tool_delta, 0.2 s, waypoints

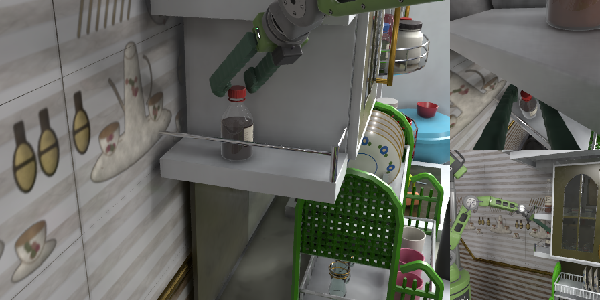R 19 286 976, -30 59 75, 93 0 37, 41. Camera 432, 0 39 92, 100 1 0

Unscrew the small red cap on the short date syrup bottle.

R500499500491500506505
